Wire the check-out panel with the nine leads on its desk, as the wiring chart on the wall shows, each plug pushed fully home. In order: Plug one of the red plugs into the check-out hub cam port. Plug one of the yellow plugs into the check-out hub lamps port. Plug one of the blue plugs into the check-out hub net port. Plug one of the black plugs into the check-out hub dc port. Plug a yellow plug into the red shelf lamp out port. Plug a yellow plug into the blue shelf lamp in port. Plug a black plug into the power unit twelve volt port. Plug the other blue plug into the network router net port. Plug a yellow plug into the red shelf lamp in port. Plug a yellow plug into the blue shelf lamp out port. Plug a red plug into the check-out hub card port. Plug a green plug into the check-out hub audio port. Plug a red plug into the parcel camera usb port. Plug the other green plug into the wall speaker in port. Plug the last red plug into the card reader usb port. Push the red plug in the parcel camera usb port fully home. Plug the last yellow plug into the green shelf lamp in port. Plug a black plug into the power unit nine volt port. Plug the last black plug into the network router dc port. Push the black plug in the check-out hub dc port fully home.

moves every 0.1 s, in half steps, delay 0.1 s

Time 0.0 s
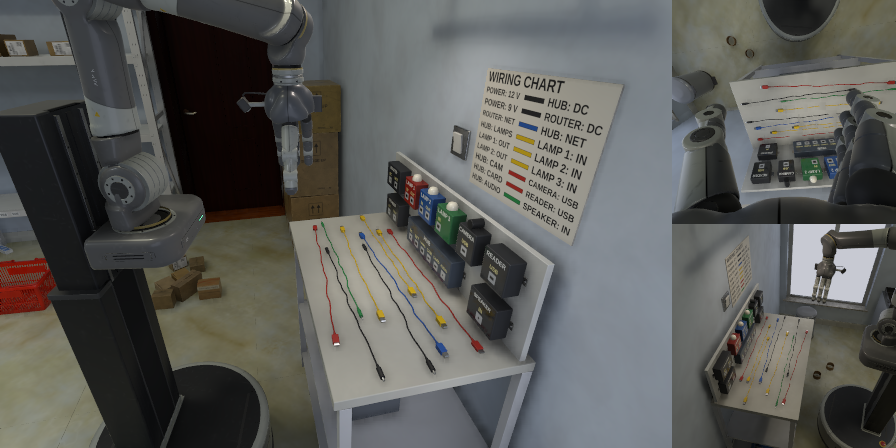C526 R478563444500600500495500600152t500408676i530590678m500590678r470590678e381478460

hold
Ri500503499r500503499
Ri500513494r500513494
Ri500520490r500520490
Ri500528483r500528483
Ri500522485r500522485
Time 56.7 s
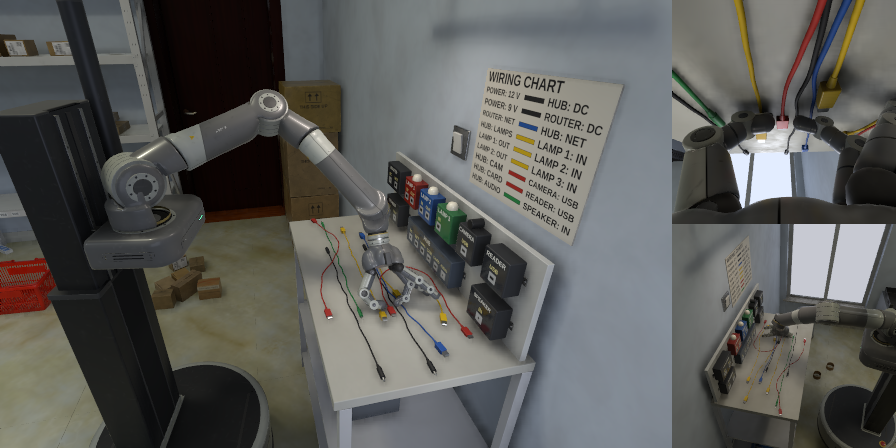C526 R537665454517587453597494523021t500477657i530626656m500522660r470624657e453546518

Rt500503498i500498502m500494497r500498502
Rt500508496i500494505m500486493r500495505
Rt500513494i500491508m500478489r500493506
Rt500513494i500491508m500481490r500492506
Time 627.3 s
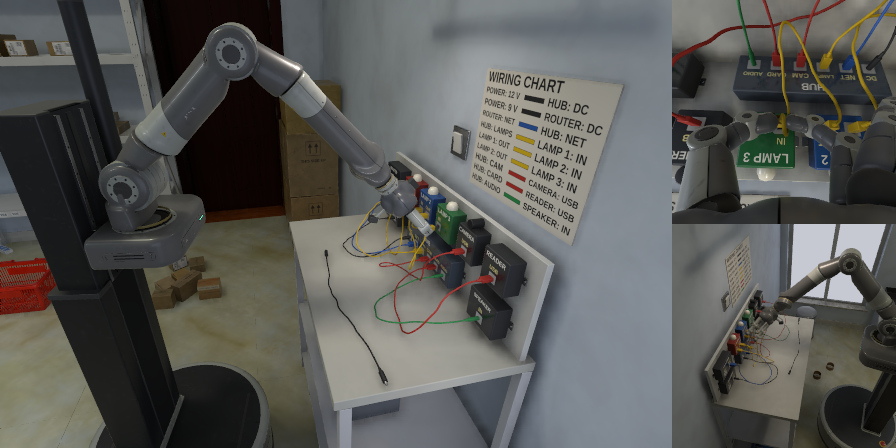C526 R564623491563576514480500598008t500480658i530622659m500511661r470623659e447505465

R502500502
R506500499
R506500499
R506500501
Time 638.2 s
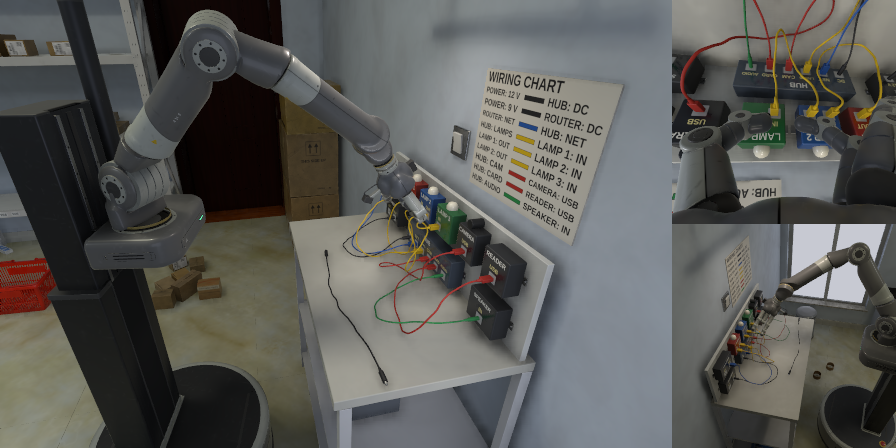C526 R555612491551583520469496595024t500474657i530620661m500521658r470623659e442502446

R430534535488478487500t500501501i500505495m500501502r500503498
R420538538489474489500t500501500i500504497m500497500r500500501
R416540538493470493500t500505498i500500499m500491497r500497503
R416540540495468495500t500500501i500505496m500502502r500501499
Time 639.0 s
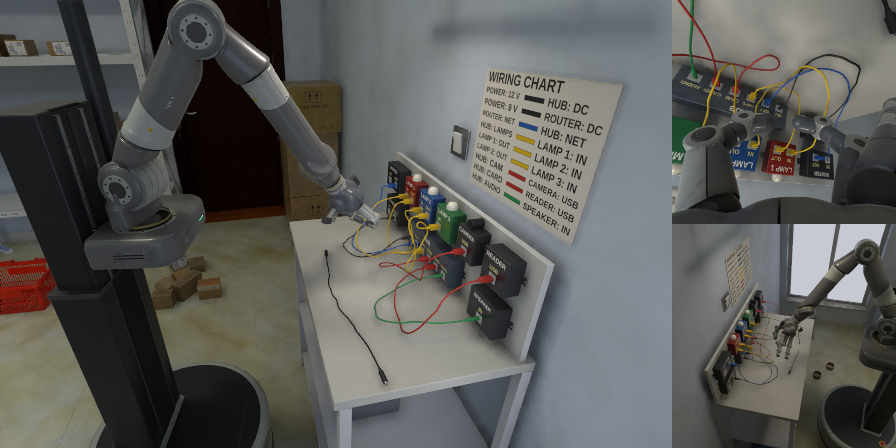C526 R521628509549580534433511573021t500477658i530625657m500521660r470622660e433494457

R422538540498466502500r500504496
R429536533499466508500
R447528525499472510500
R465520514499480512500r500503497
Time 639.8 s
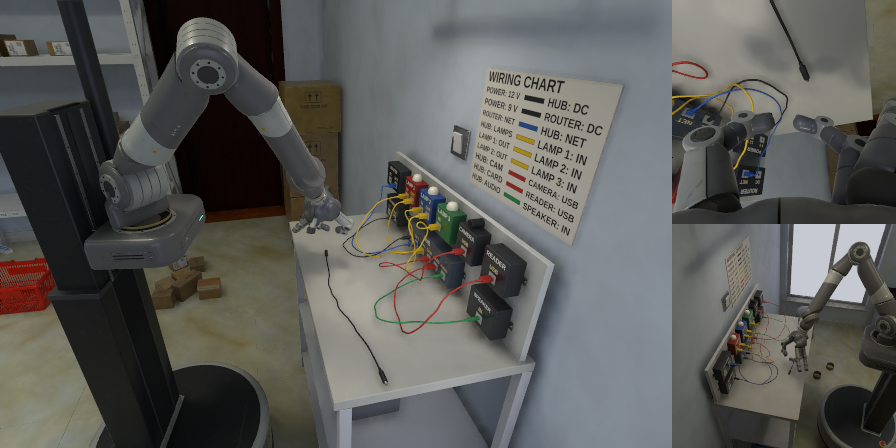C526 R496640520523586546408502540022t500476658i530625657m500522660r470621660e443507434

R475536513501482510500
R485540508501490508500
R495532505r500503497
R498520500
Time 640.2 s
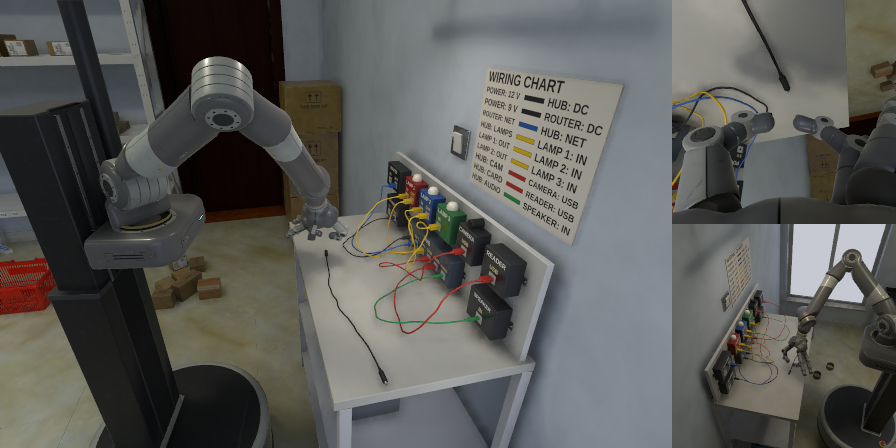C526 R491648523511586549405495529022t500476658i530625657m500522660r470620661e451522422

R500510498r500503497
R500506500r500503497
Rr500506494
hold
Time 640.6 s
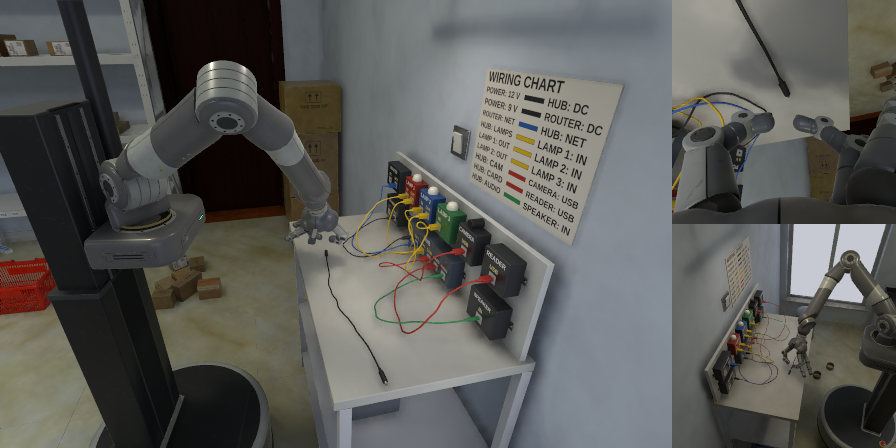C526 R491650523511586549405495529022t500476658i530625657m500522660r470618663e453523423

Rr500507494
hold
R500506500r500503497
R500520498r500503497
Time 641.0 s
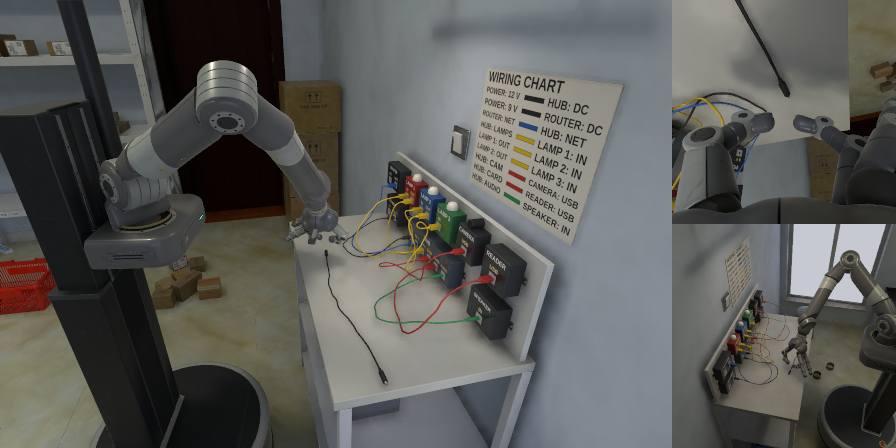C526 R491650523511586549405495529022t500476658i530625657m500522660r470623659e453523423

R500536498r500503497
R502548498500502498500
R502548498
R500538498498502500500r500504496
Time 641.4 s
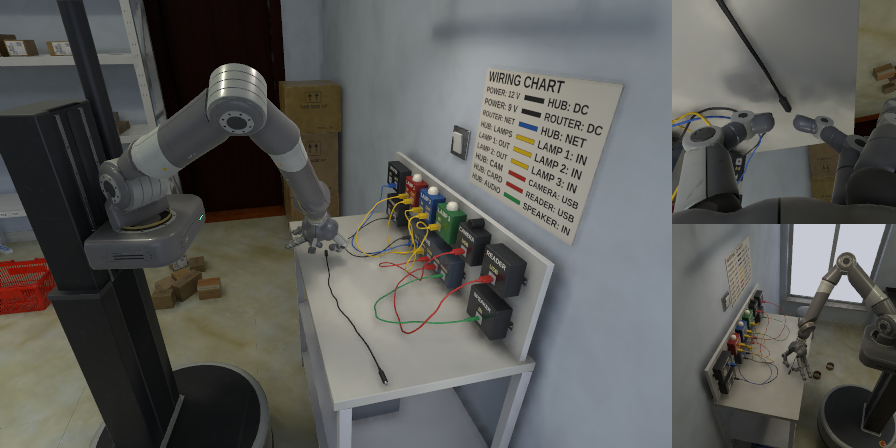C526 R492659522512586549405496530022t500476658i530625657m500522660r470622660e456525428

R500528496
R500522498r500504496
R500516500
R500510500
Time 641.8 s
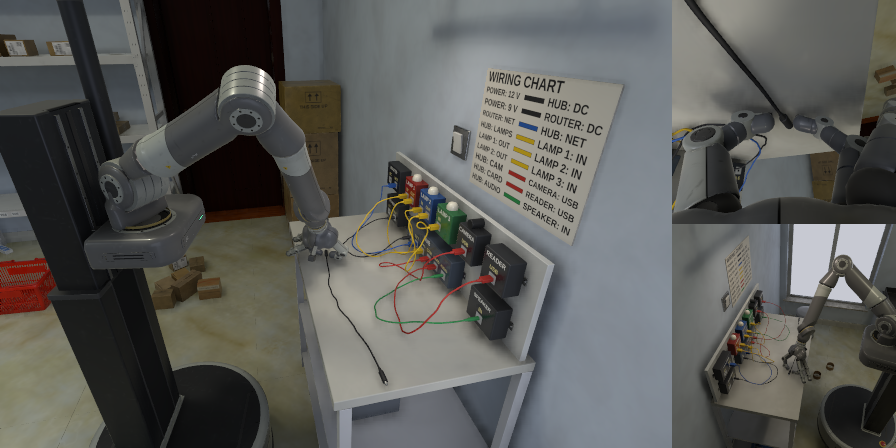C526 R492665522512587548405496531022t500476657i530625657m500522660r470622660e459526434

R500508500
hold
R498508500
Rt500498502
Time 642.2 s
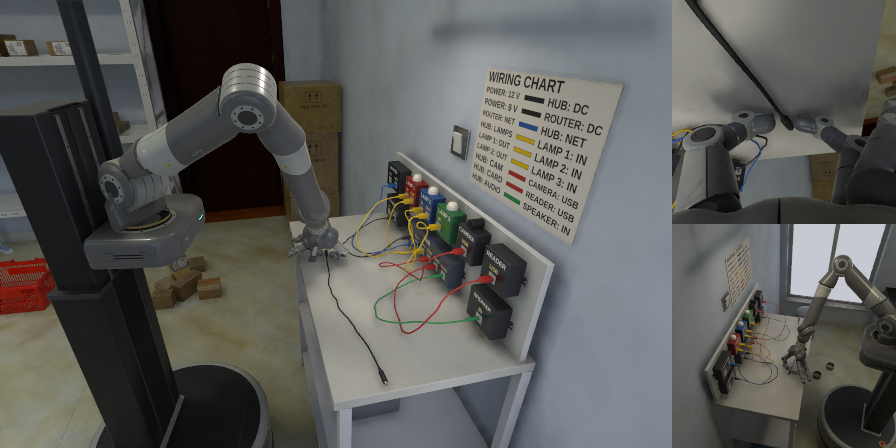C526 R492665522512587548405497531021t500477656i530625657m500522660r470622660e459525436

hold
Rt500503502m500495500r500503497
hold
Rm500495500
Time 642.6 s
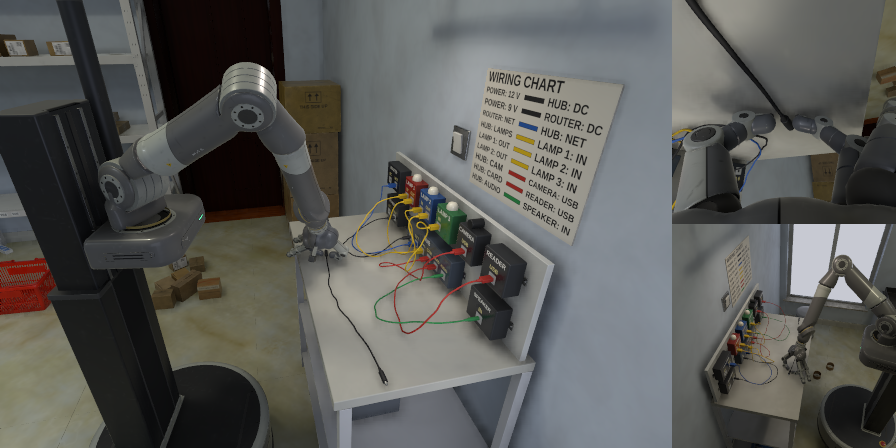C526 R492665522513587548405497531018t500478657i530625657m500520660r470622660e459525437

Rt500503501m500495500
Rm500495500
Rt500503501m500495500
Rt500503501m500495500
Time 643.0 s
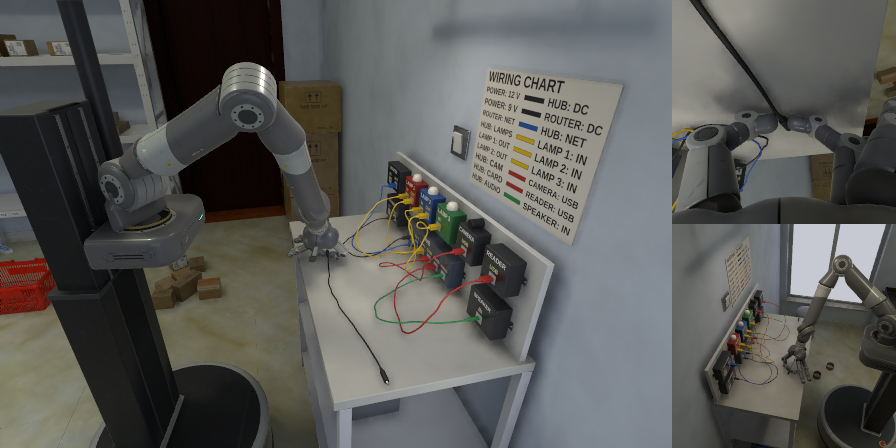C526 R492665522513587548405497531010t500480657i530625657m500514660r470621660e459525437

Rt500503501m500495500
Rt500503501m500495500
R496508500t500501500i500499501m500496498r500503497
Rt500506496i500495504m500488492r500500499
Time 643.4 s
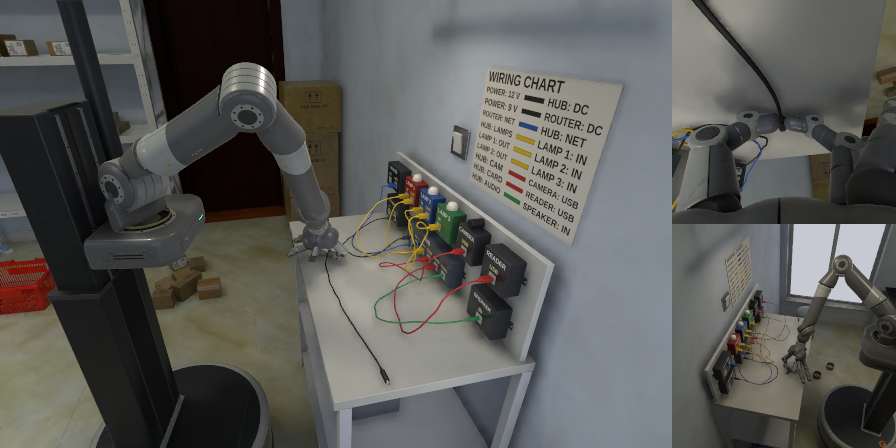C526 R492665522513587548405497531005t500482657i530625657m500510660r470621660e459525437

Rt500512493i500493506m500480486r500497503
R496502500t500513493i500493506m500478485r500494505
R496494498t500515493i500492506m500477485r500494505
R498482500i500492506r500493505
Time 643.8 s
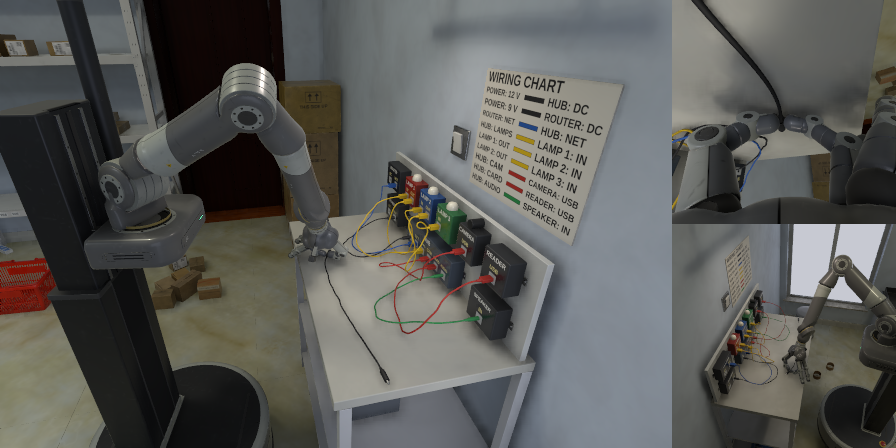C526 R492665522512587548405496531005t500482657i530618663m500510660r470616665e459525436

R500468500t500512494i500492506m500481488r500494504
R500460500t500508496i500492505m500486491r500494504
R500452500t500507497i500492505m500488493r500494504
R500454500t500507496i500494504r500495503
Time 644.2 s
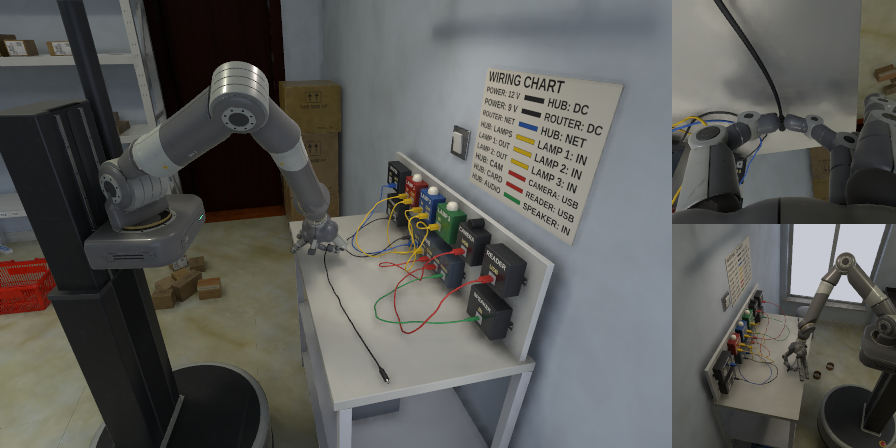C526 R491658522512587548405496531004t500483658i530607670m500510661r470608670e457524430

R500466500i500493504m500487492r500498501
R500480502t500509494i500496502m500485490
R500492502t500507496i500498501m500489493r500498501
Ri500498500
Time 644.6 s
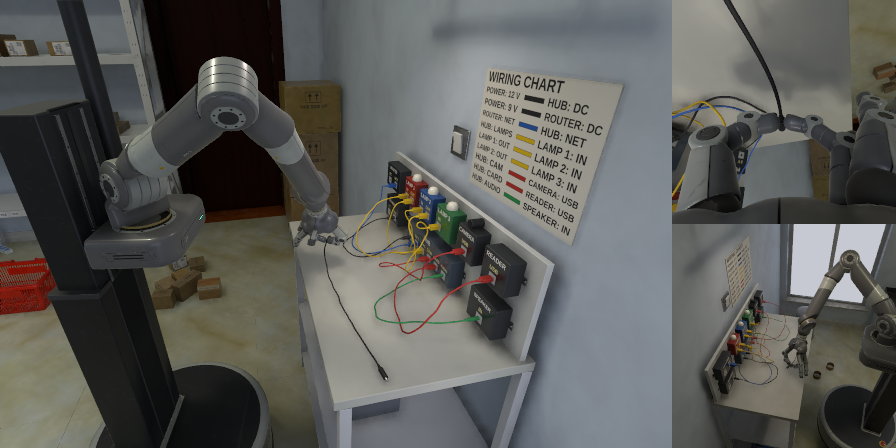C526 R492651522512587548405496531004t500482658i530600674m500510661r470604672e453522425

Ri500498501r500497501
Ri500497501r500498501
R499500506500502500500i500496502r500497501
R496498517496504502500i500497501r500496502
R494496533491510507500
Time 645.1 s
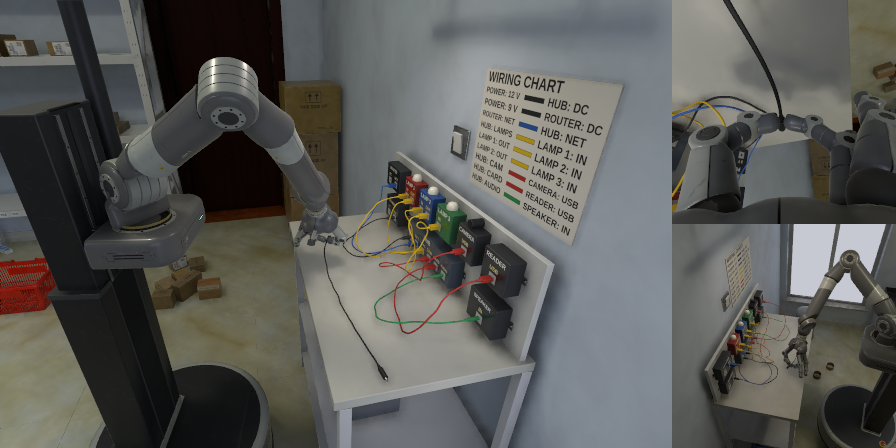C526 R492651523512587548405496531004t500482658i530597675m500510661r470601674e453522426

R492496549487516510500i500498500r500497501
R490494564483520512500t500508495m500487492
R489492574480522515500t500509494m500485490r500498501
R488492580478524515500t500511493m500483489
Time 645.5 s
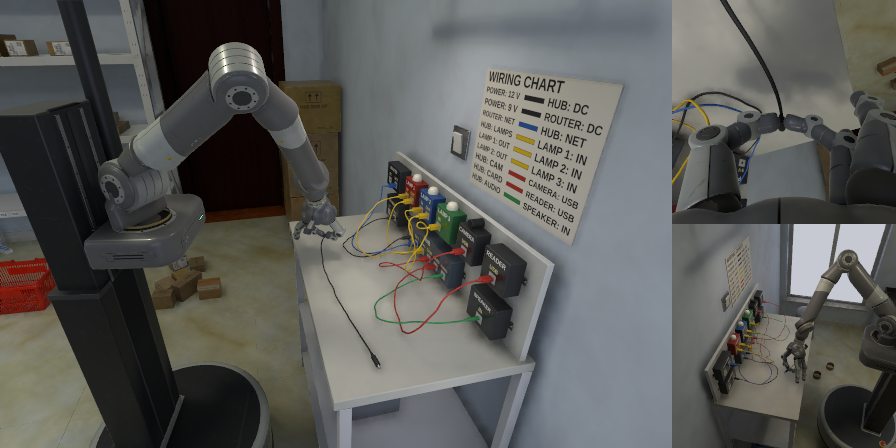C526 R490651533510591539410492542004t500482658i530594676m500510661r470596676e455516443

R486492582478524515500t500512492m500481487
R488492582479526513500t500514491m500479485r500499500
R496492583483528508500t500515490m500477483
R507494578486530500500m500477484
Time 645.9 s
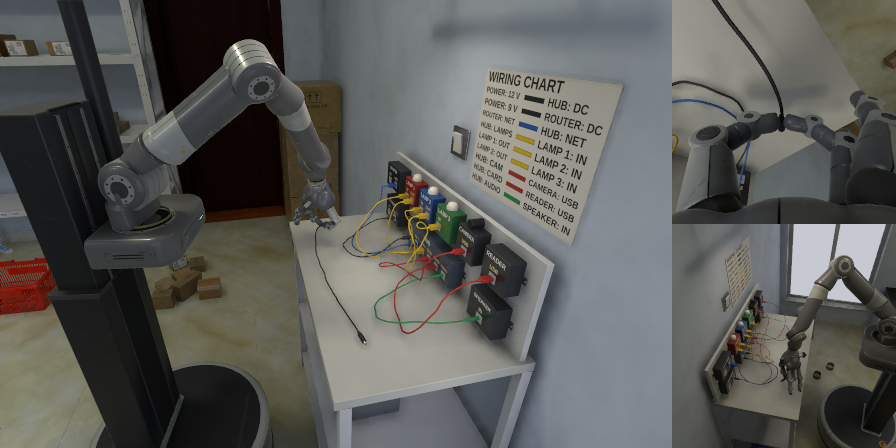C526 R487649550505597522420491560004t500483658i530594676m500510661r470595676e457516466

R522496568492530487500t500516490m500475483
R533496556497528478500
R538496550499526476500e471496574
R540496549501528476500e471502574
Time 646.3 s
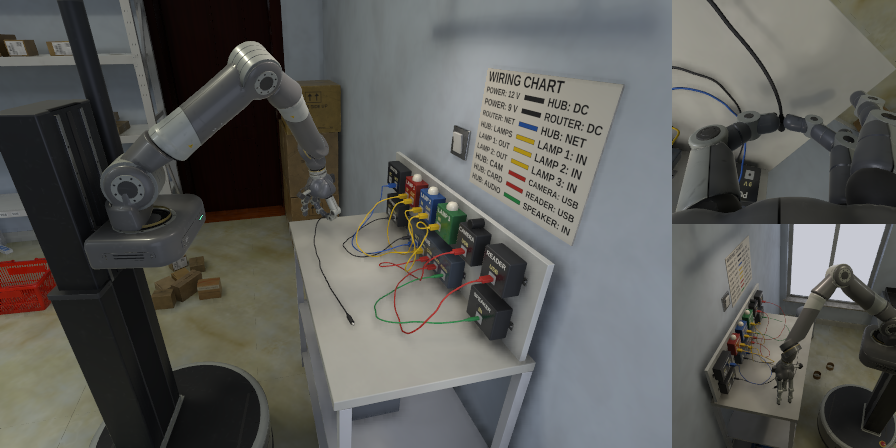C526 R490648564513598514434498575004t500483658i530594676m500510661r470595676e453516486

R538498550501528474500e467506577
R544500549501526476500e471514572
R558504545506528479500
R577508537510528483500
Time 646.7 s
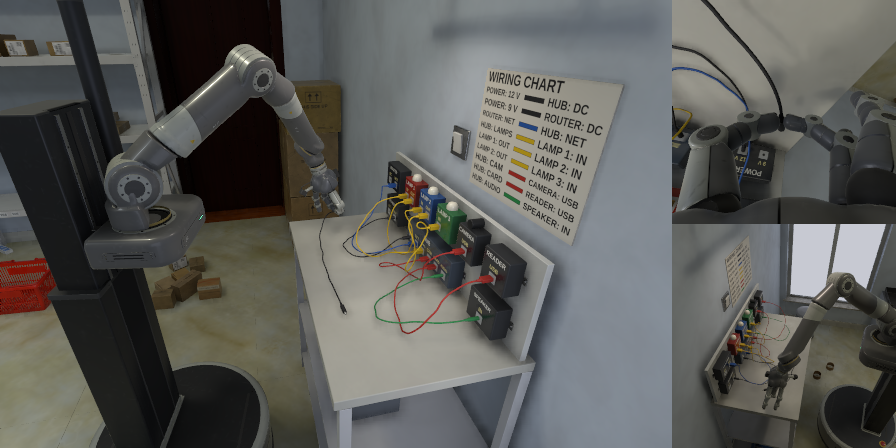C526 R501648576534594508454509589004t500482658i530594676m500509661r470595676e447518502

R590512527517526490500
R595514521519524494500
R596518514520522496500
R584518512516516498500
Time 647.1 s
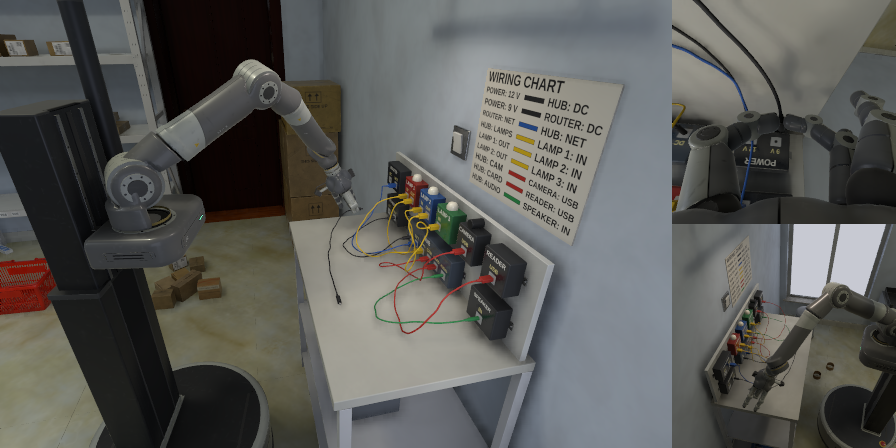C526 R519650584543590509475502597004t500482658i530594676m500509661r470595676e450528509

R568518510510508499500
R551514508
R535512504
R522508501t500516491i500500501m500477484r500499500
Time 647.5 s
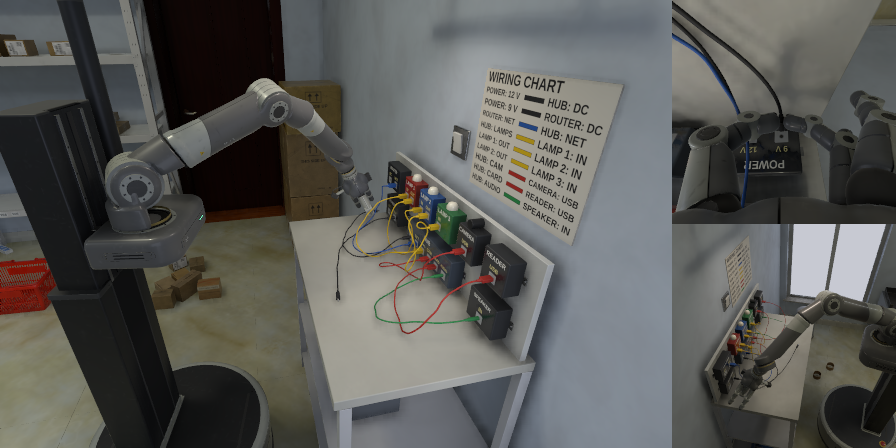C526 R534654587545589512483495598004t500482658i530594676m500509661r470595676e456539510

R514504500t500514492i500499501m500479486
Rt500511494i500497502m500484490r500497501
Rt500509495m500486492r500498501
Ri500499500r500500501
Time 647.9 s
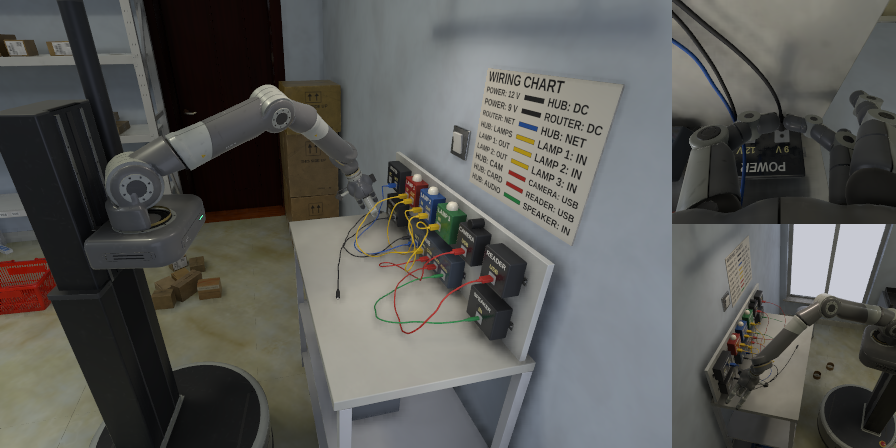C526 R538655587545588512483495598004t500483659i530594677m500509661r470594676e457542510

Ri500501499r500501500
hold
hold
R508496501
R516496502500502500500
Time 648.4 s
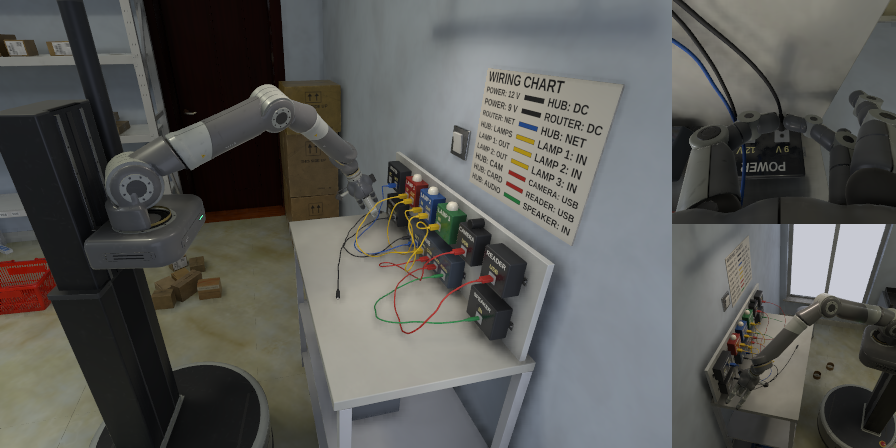C526 R538655587545588513482495598004t500482659i530593677m500509661r470593677e457542510

R518498502
R517500504
R515502504
R512502503
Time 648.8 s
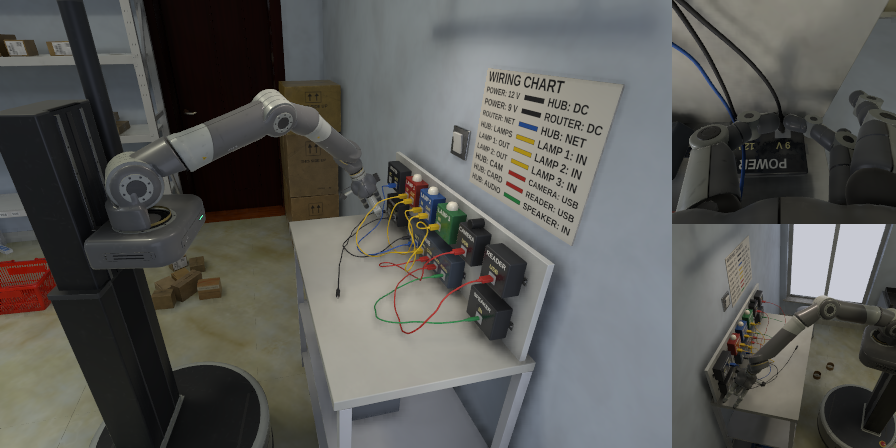C526 R542654588545588512483495598004t500482659i530593677m500509661r470593677e458545510

R512500503
R512498501
hold
Rt500511494i500501500m500484491r500501499
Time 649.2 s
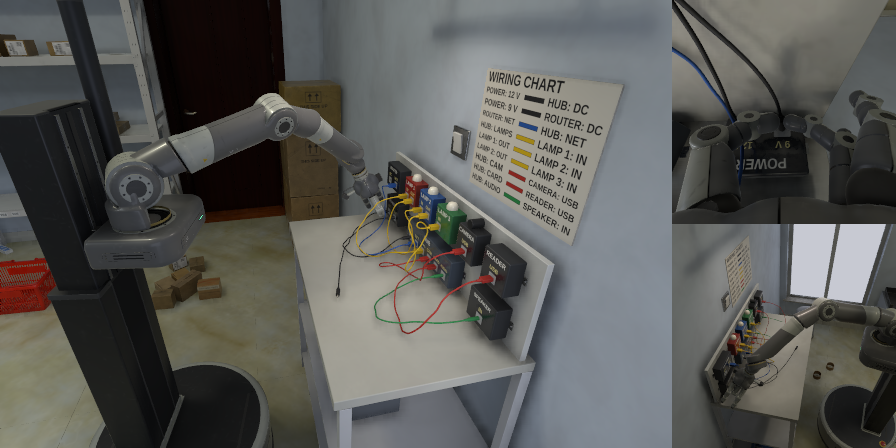C526 R544655588545588512483495598004t500482659i530593677m500509661r470593677e459548511

Rt500513493m500482489
Rt500514492m500480487
Rt500516490m500478485
R504498500500500498500t500518489m500474482
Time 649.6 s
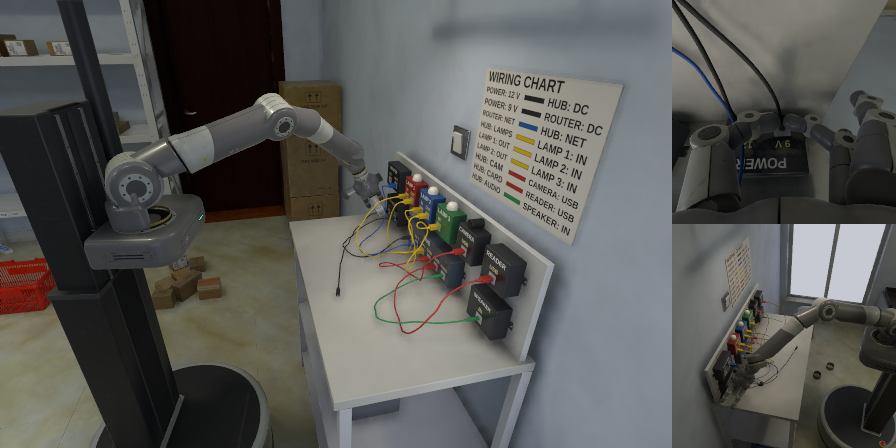C526 R544655588545588512483495598003t500483659i530594676m500509661r470594676e459548511

R504500500503500488500
R504500500505500477500e482474516
R502500500505502471500t500518488
R502500500505502471500
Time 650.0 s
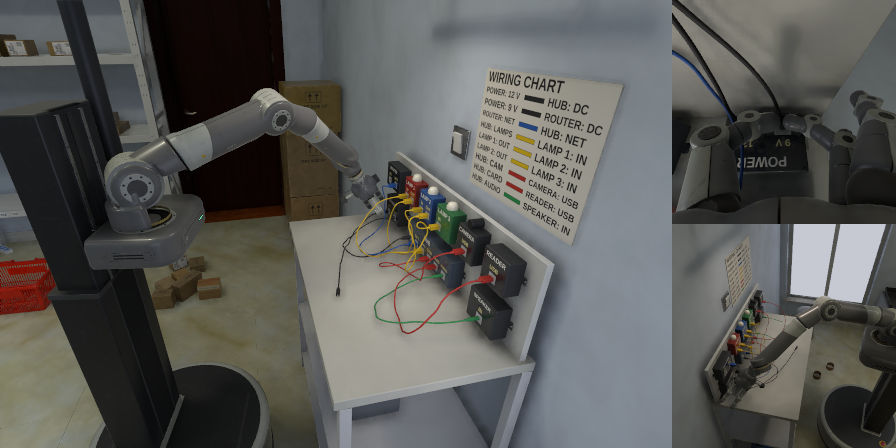C526 R544655588555582514483494598003t500482660i530594677m500509661r470594676e456544512

R502500500505502471500
R504498500505502471500e457494546
R504498500505502471500
R506500499505502473500
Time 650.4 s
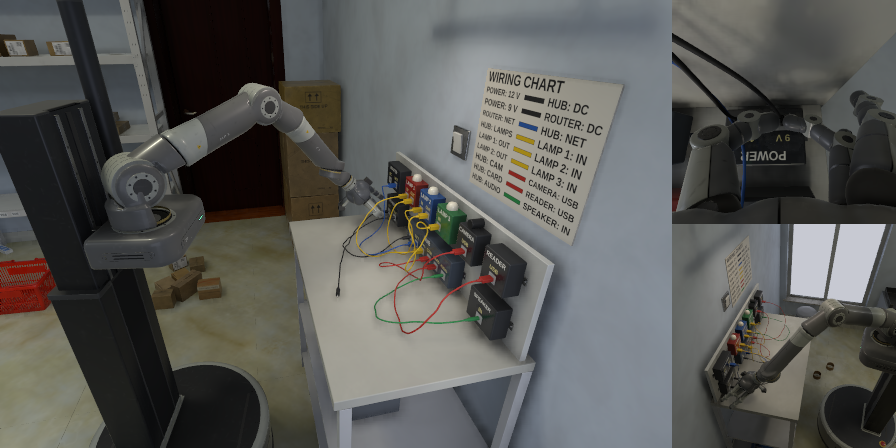C526 R544655588571568516483494598003t500482660i530594677m500509661r470594676e447541523

R510500501502500482500
R514498500
R518496500
R522496499
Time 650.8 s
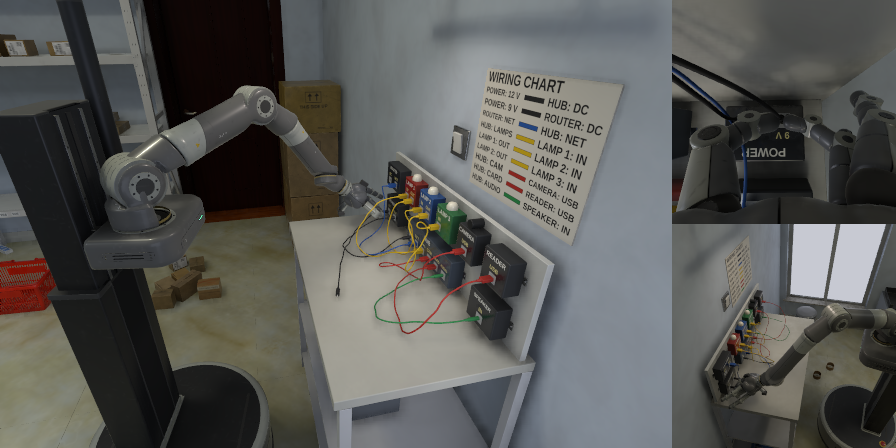C526 R545655589578560517483495598003t500482660i530594677m500509661r470594676e442542528

R522500499
R522498499
hold
hold
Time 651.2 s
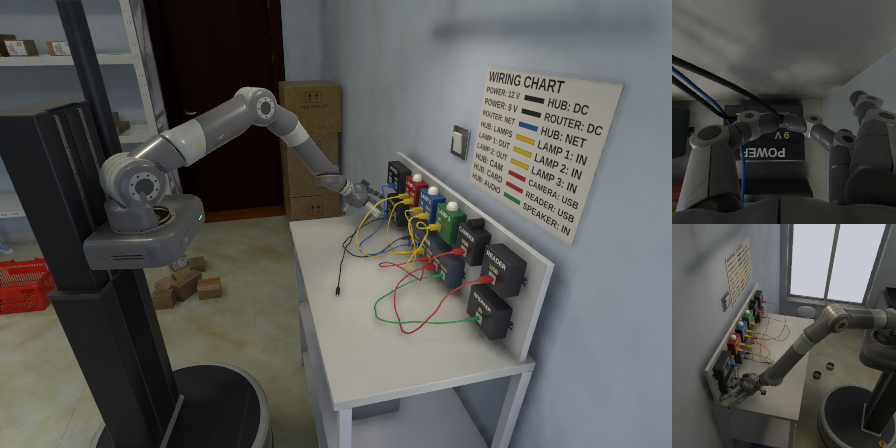C526 R546655589578560517483495598003t500482659i530594677m500509661r470594676e443543528

hold
R512498499
R504498500
R500500498
R498500498
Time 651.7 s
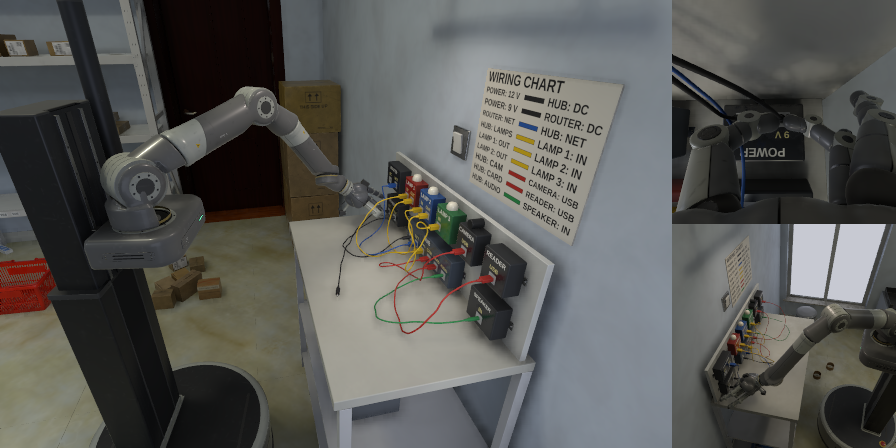C526 R546655589578560517483495598003t500483660i530594677m500509661r470594676e442543528

R498500498
hold
Rt500515490i500499500m500478485r500499501
hold
Rt500516490i500501500m500477485r500500501
R500500498t500511493i500509496m500485489r500508496
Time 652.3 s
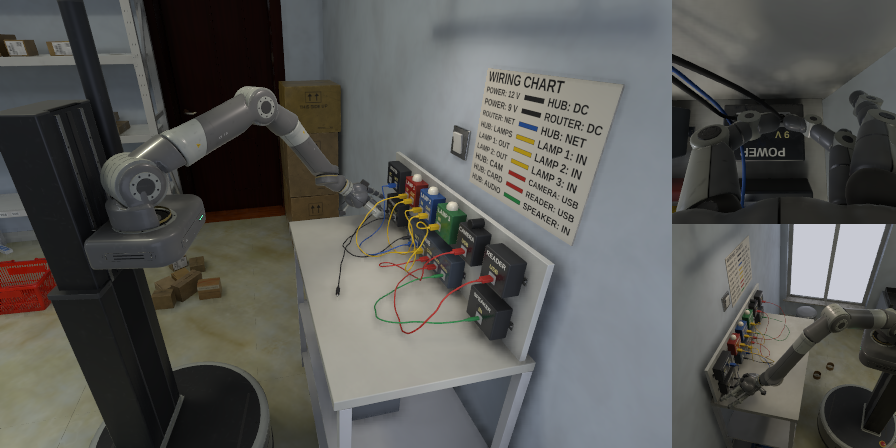C526 R546655589578560517483495598003t500483660i530593677m500509661r470594677e442543528

Rt500501496i500517491m500500495r500517491
R500500500t500494499i500521488m500511498r500528482
R498498500t500492500i500519487m500513499
R492488499t500493500i500514489m500512501
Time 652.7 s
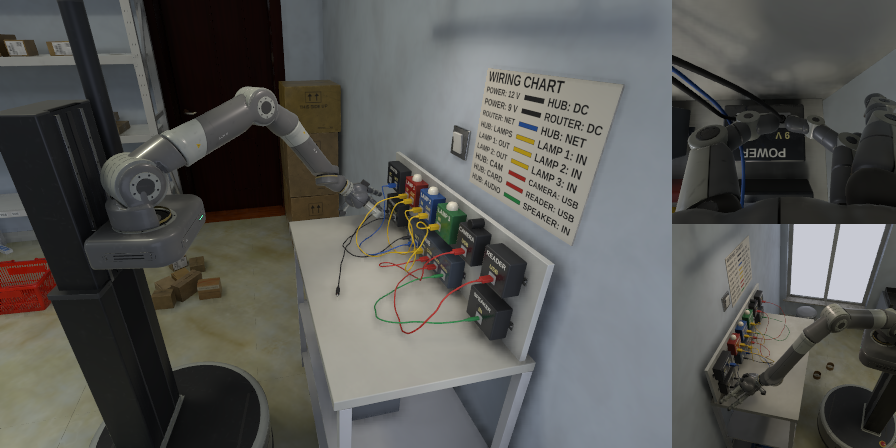C526 R546655589578560517483495598010t500481658i530614666m500514659r470616664e442543528

R488480497500500502500t500497500i500508493m500505501r500505495
R487476495499498506500
R487478494497496512500r500502498
R487476494496494521500i500504496r500503497
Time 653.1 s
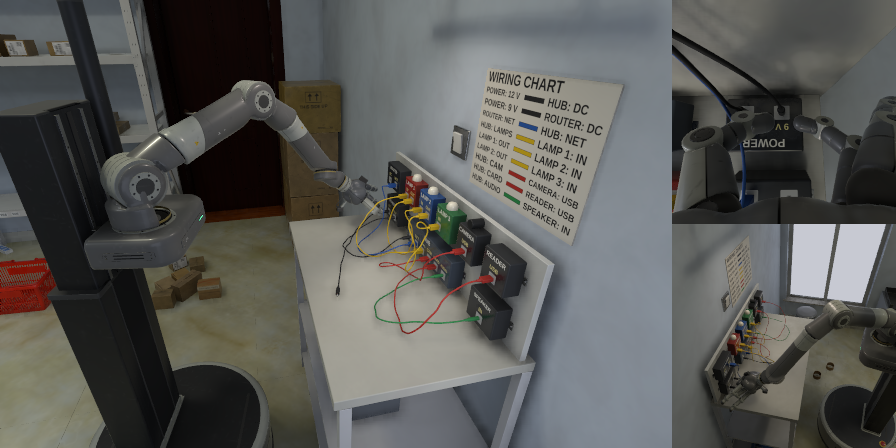C526 R543651588576563517482495598023t500476658i530622660m500522660r470621661e441539527

R485476494495492525500i500503497r500503497
R485474494495492527500i500503497r500505496
R485476496495492527500i500504496r500503497
R489478495497492525500
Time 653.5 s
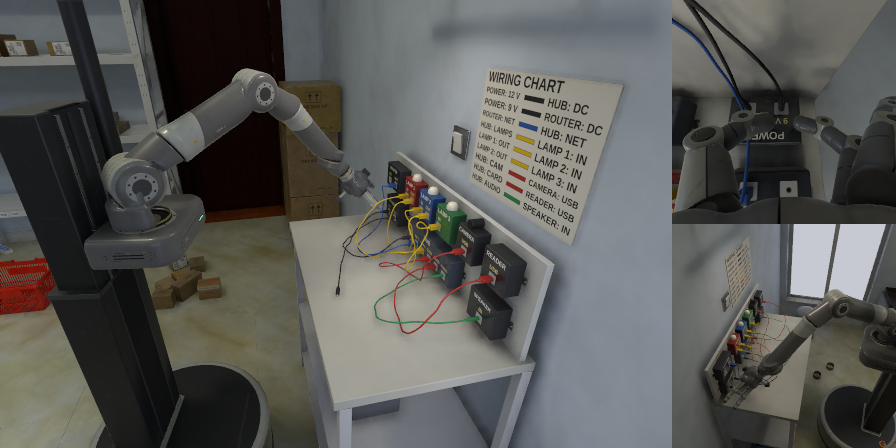C526 R539646587563575519477495597023t500476658i530622660m500522660r470621660e445531518

R491484495496492521500r500505496
R494488497498494516500i500503497r500505496
R494492499499496510500
R496496500501498506500
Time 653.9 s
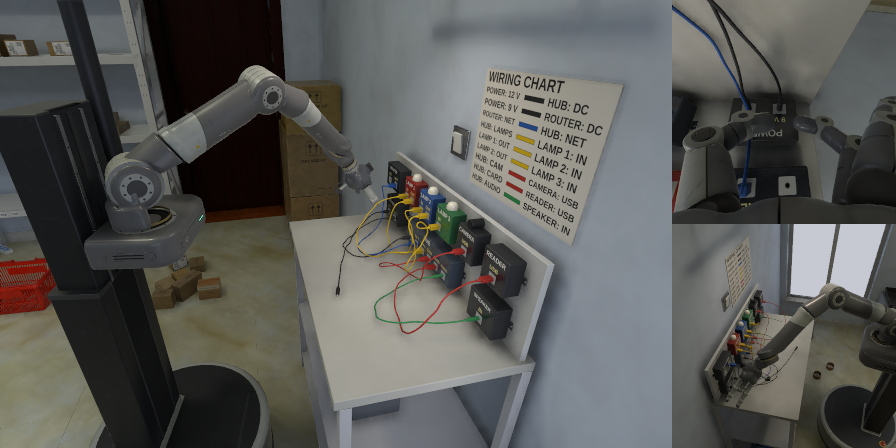C526 R537643587551583520473493596023t500476658i530621660m500522660r470623658e452530508

R498498500500500504500
Ri500503497
hold
hold
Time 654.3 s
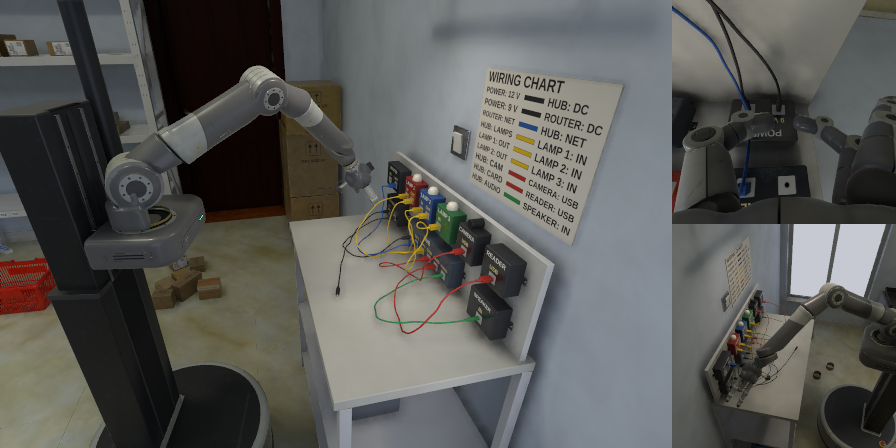C526 R537642587550584520473493596023t500476658i530620661m500522660r470625657e453530506

R496486497i500503497
R491468493500502500500
R484446488i500503497
R478430487500504500500i500503497
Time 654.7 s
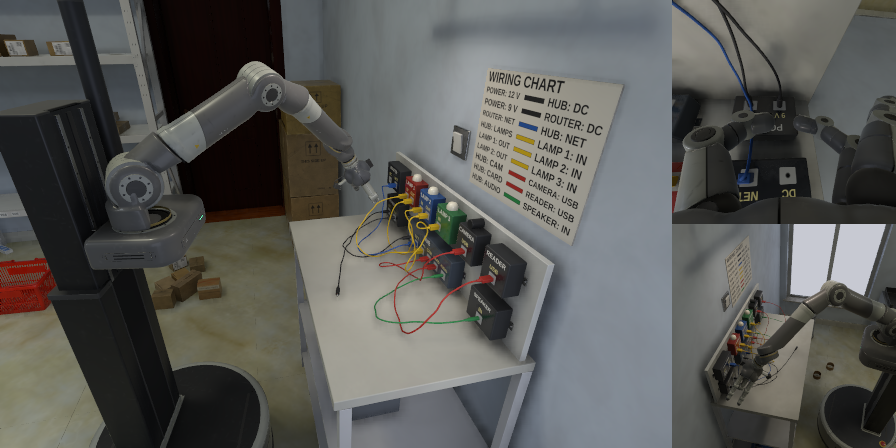C526 R536638586550584520474493596023t500476658i530619662m500522660r470625657e452527505

R474414483498506500500i500503497
R469406480498508502500i500503497e468440466
R468410466500512502500e465438462
R468422450500518502500
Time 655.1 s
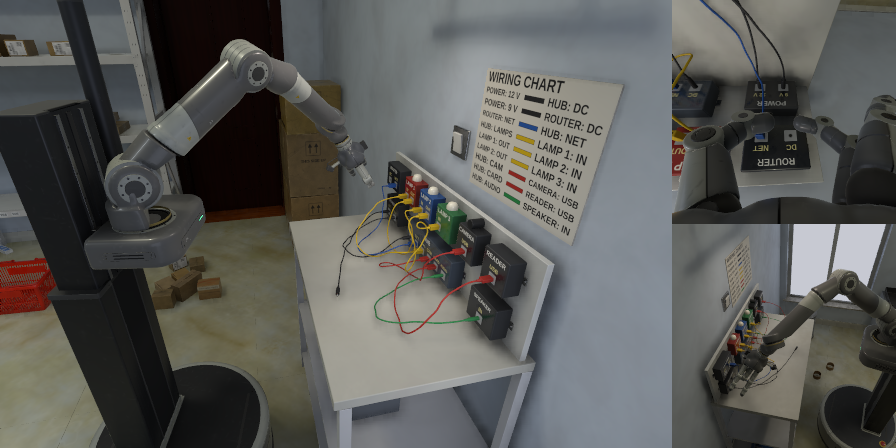C526 R529619581551584518478493597023t500476658i530616664m500522660r470625657e445515499

R469450431498528502500
R474480419498534502500
R479498414498538502500
R479500412498538502500
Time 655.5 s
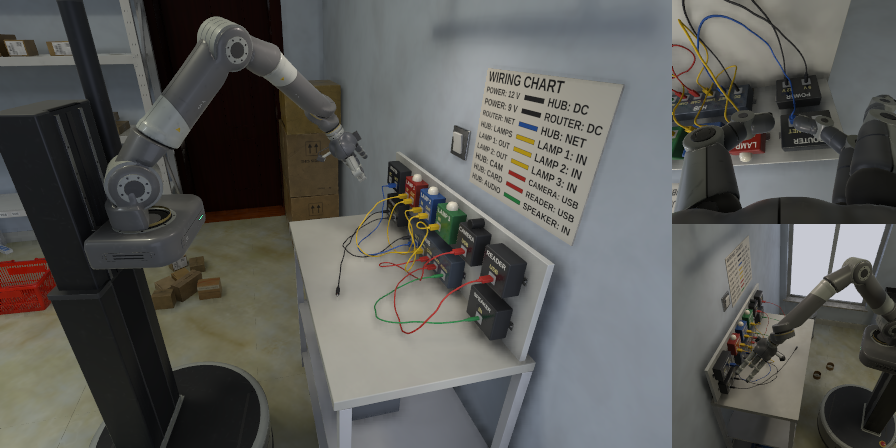C526 R523610565553585507499492600023t500476658i530616665m500522660r470625657e436502493

R479500412498538502500i500506495
R479500412498538502500
R479502410498540502500
R479502412498538502500i500505496
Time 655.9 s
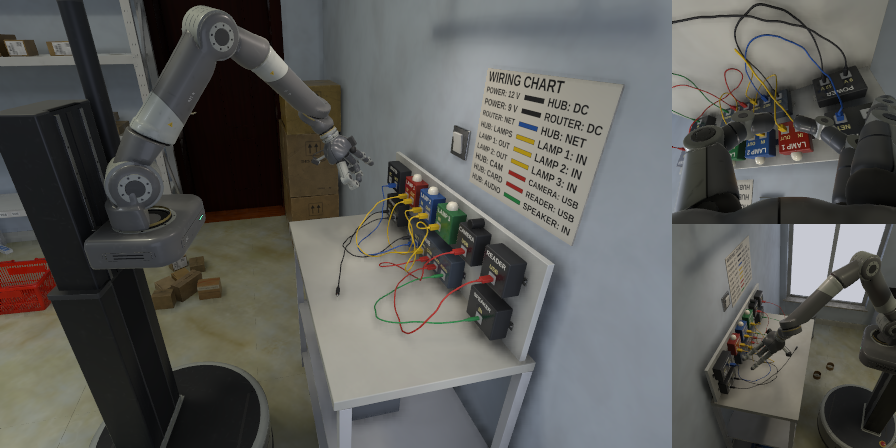C526 R519610546551585492528492596023t500476658i530618663m500522660r470625657e429497490

R481500412498538502500i500505496
R481500412498538502500i500505496
R481502412498538502500i500504496
R481500412498538502500
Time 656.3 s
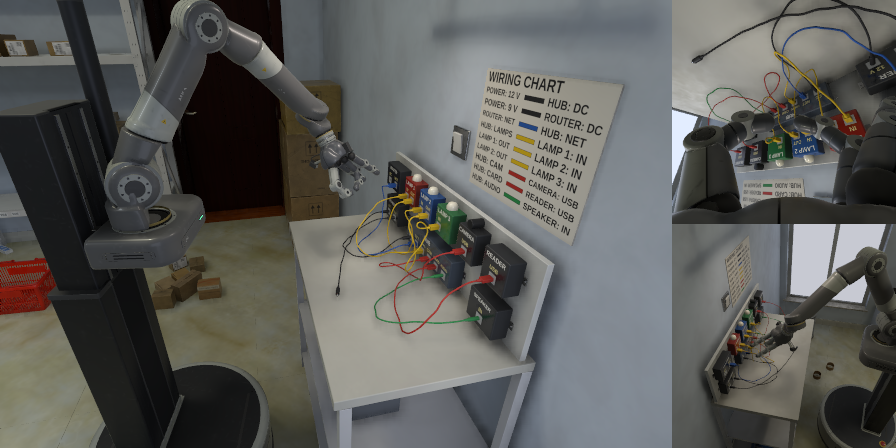C526 R514610526546586478554493584023t500476658i530623659m500522660r470625657e425493487

R481500412498538502500i500503497
R481500414498538502500
R479500414498536502500i500503497
R481500412498536502500i500504496
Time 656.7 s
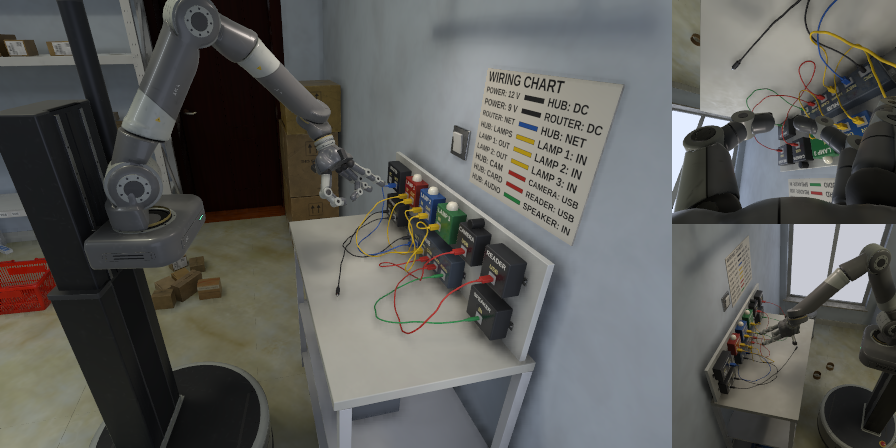C526 R509610507537586466575494565023t500476658i530622660m500522660r470625657e422490483

R481500412498538502500
R481506414498538502500
R484526419498534502500e516504484
R485552429500528502500
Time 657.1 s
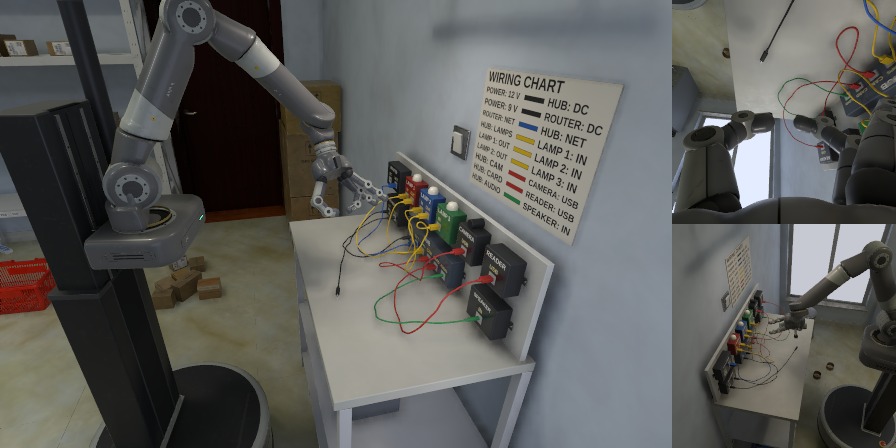C526 R505611487525586456591495542023t500476658i530621660m500522660r470625657e421489479

R490578453500520500500
R493596475498512500500
R494602487498506500500
R497600488500504500500
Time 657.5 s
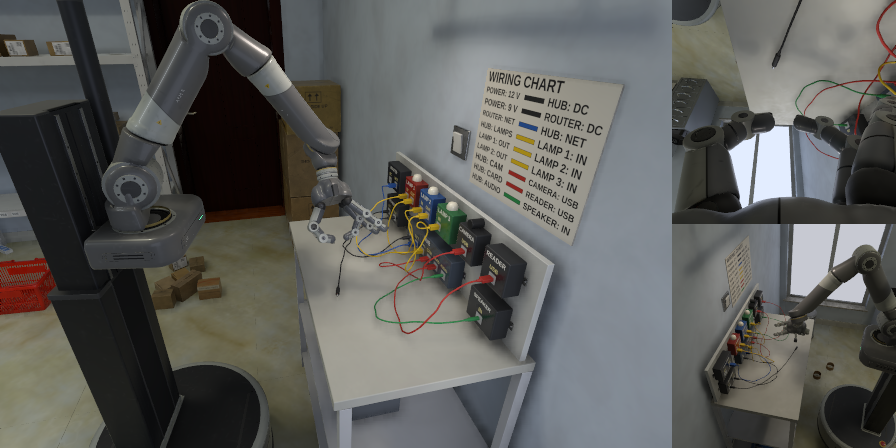C526 R503626478519586453595496530023t500476658i530621660m500522660r470625657e430494480

R497584490
R498568496502500500500
R498546498
R500528500
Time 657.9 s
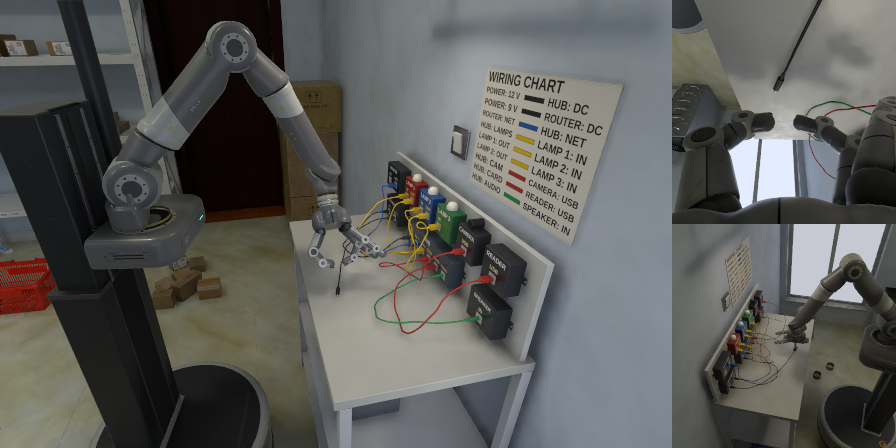C526 R502647476517586453596496527023t500476658i530621660m500522660r470625657e441503485

R498516500
R498508500
hold
hold
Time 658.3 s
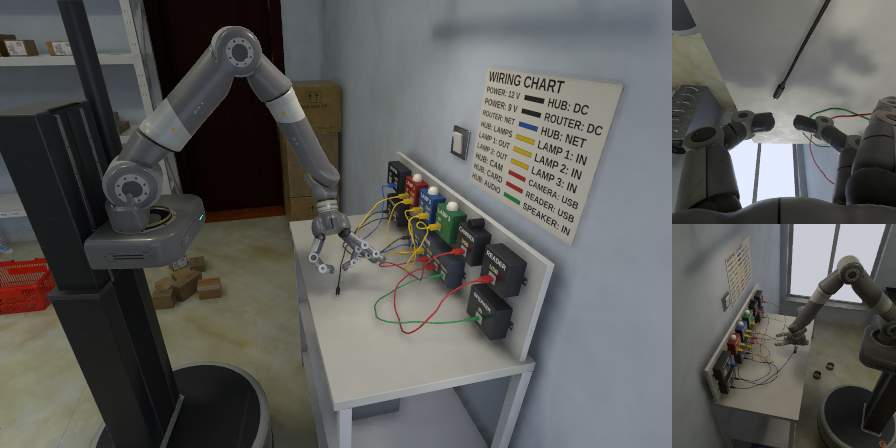C526 R502650476517587453596496527023t500476658i530621660m500522660r470625657e443506486

R500514500500502500500
R500530500500504500500
R502544500500504500500
R502548500500504498500
